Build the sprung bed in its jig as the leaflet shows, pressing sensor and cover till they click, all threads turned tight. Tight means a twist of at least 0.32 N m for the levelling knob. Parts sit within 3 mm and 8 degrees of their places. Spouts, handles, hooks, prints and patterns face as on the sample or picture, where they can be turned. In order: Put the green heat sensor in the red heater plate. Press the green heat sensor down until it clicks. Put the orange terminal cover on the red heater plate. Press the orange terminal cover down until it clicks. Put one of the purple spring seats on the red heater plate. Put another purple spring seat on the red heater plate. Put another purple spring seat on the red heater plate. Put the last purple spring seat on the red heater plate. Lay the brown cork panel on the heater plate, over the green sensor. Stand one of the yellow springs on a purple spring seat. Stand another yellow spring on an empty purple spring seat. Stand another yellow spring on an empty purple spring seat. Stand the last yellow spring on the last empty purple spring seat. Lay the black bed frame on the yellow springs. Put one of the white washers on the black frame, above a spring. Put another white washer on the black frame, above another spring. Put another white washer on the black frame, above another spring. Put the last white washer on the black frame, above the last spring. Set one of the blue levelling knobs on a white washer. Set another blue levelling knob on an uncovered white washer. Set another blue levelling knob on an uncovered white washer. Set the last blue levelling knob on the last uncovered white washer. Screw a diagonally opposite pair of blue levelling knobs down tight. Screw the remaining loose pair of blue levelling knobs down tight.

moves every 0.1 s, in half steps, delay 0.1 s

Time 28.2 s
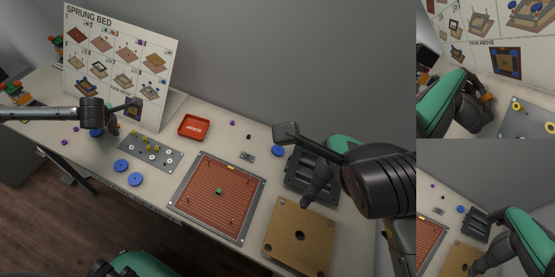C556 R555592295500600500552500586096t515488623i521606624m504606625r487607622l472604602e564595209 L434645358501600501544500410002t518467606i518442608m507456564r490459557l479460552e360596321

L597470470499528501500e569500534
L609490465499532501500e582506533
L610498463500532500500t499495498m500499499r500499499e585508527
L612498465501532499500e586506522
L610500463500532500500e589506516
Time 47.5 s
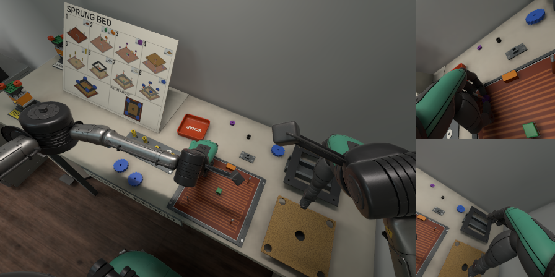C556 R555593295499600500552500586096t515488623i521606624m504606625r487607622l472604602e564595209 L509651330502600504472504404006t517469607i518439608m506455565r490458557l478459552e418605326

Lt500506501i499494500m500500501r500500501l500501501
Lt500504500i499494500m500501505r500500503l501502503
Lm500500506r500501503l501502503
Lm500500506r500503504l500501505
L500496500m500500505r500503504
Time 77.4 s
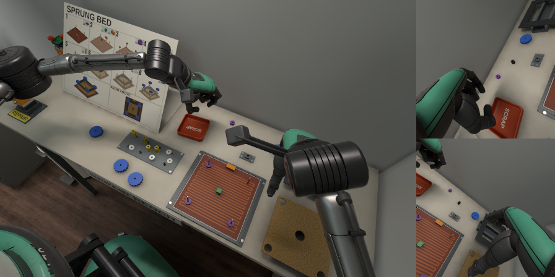C556 R543602305500600500542499591096t515488623i521606624m504606625r487607622l472604602e542579201 L503624363501600500413501450015t517474607i517432608m507456574r490460566l478461560e397590354

hold
hold
R510506490500504500500 L511508503501500501500
R526514478500508500500 L524520508506498503500
R547524462500514500500 L542534513510496505500
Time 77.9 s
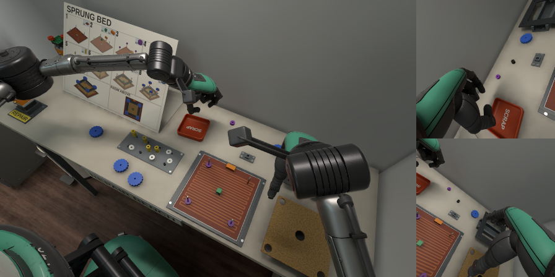C556 R544603303500600500544500590096t515488623i521606624m504606625r487607622l472604602e542579200 L505626363500600501413501450015t517474607i517432608m507456574r490460566l478461560e398590354

R560530450500518500500 L556544519512496508500
R569536442500520500500 L567554522514494509500
R573538438500522500500 L570558525517494509500
R576538438500522500500 L568554524517494509500
R576538438500522500500 L560548521515496508500
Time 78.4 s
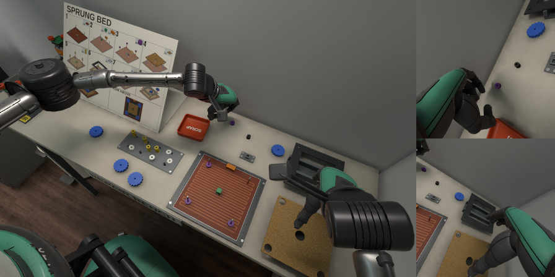C556 R561612289500600500559500581096t515488623i521606624m504606625r487607622l472604602e540583187 L520639369492599512416500446015t517474607i517432608m507456574r490460566l478461560e416593348

R575538436500522500500 L545536516511496503500
R573538438500522500500 L529524511507498502500
R569536442500520500500 L514512506506498500500
R561532449500518500500 L504504502503500500500
R547524459501514499500
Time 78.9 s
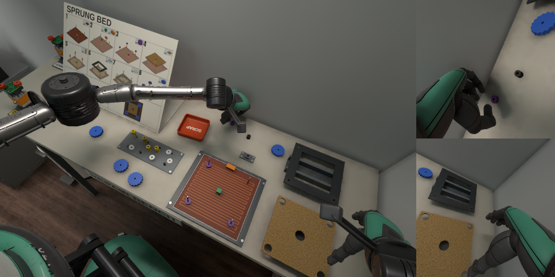C556 R581622273499600501574500568096t515488623i521606624m504606625r487607622l472604602e535585177 L529646373488597519417501444015t517474607i517432608m507456574r490460566l478461560e430595340

R531516471501510499500
R515508486
R504502496499502499500
hold
hold
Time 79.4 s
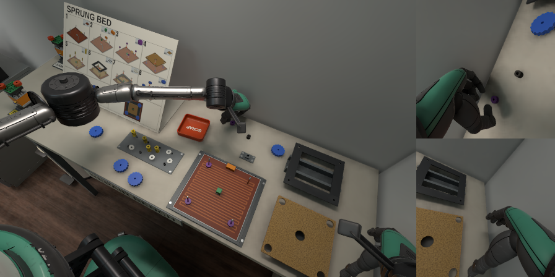C556 R587626268500600501578499563096t515488623i521606624m504606625r487607622l472604602e533585174 L529646373488597519417501444015t517474607i517432608m507456574r490460566l478461560e430595340

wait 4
R499498501
hold
hold
hold
L500506500
L501516501500498500500
L500524503
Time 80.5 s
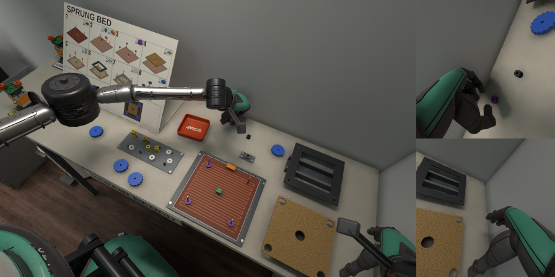C556 R586625269500600501578499563096t515488623i521606624m504606625r487607622l472604602e534585174 L529647373488597519417501444015t517474607i517432608m507456574r490460566l478461560e430595340

L499526501
L500522500
L500514500
L500506500
hold
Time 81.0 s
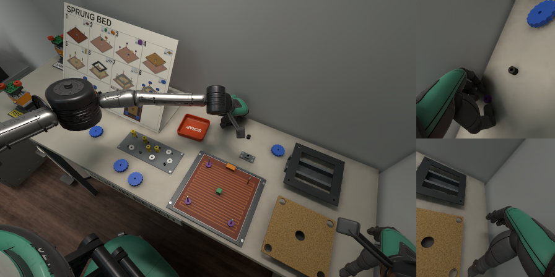C556 R586625269500600501578499563096t515488623i521606624m504606625r487607622l472604602e534585174 L529652373488597519417501444015t517474607i517432608m507456574r490460566l478461560e431598339

hold
Lt500497500i500503500
Lt501495500i501505500
Li501505500
Lt500497500i500505500
Li500505500
Lt500498500i501505500
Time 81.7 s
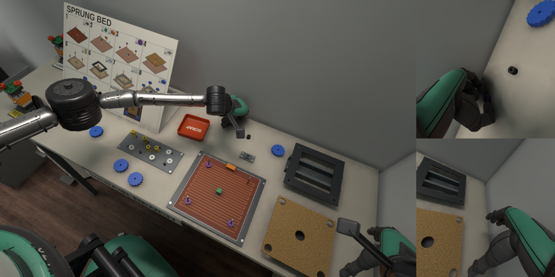C556 R586625269500600501578499563096t515488623i521606624m504606625r487607622l472604602e534585174 L529652373488597519417501444007t518469607i518438608m507456574r490460566l478461560e431598339

Lt500502499i500501499
Lt500499498i500502498m500500499r500500499l501499498
Lm500500497r500500497
Lt501496498i501503499l501500497
Lt501497499m500500497r500500497l500500498
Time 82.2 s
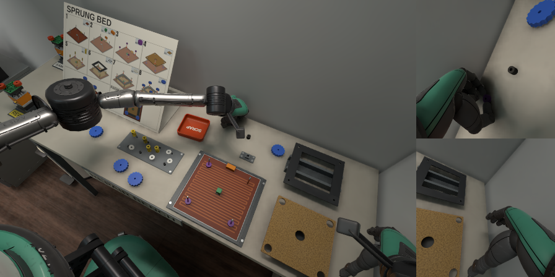C556 R586625269500600501578499563096t515488623i521606624m504606625r487607622l472604602e534585174 L529652373488597519417501444005t517469606i518441607m507456572r490460565l479460558e431598339

Lm500500497r500500497l500500498
Li500504499m500500497r500500497l501499498
L500496500t500498499m500500497r500500497l501499498
L500480500m500500497r500499498l500499498
L500462494m500500497r500499498l500499498e498476507
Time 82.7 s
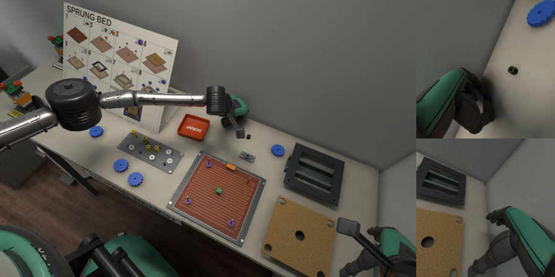C556 R586625269500600501578499563096t515488623i521606624m504606625r487607622l472604602e534585174 L529652373488597519417501444004t518467606i518441608m507456568r490460560l479460555e431598339

L502444476
L506438451
L512454421i501505498r500499499l500500499
L514478400500500503500i501504498
L516494390i501505498
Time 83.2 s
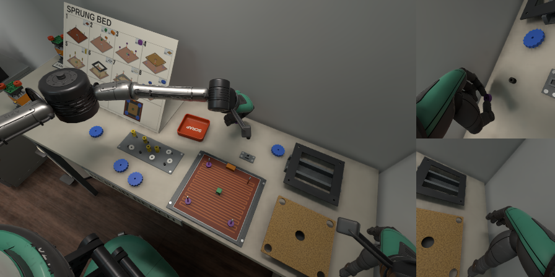C556 R586625269500600501578499563096t515488623i521606624m504606625r487607622l472604602e534585174 L531640363488598519417501444004t518467606i518441608m507456565r490459558l479459553e431592340

L517498389500500503500m500499500e528494477
L516498390
L514496392
L514496394501500501500
L514498403t499497499i500503499
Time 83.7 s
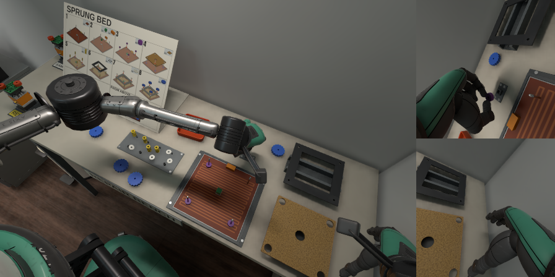C556 R586625269500600501578499563096t515488623i521606624m504606625r487607622l472604602e534585174 L535639334487597519417500444001t518466605i519444607m507455565r490458558l478459552e438591333

L510498425500500503500i500502500
L506498454t500499502i500500502m499501510r500502509l501502508
L502498479t500497502i500502502
Lt500496501
Lt500496500
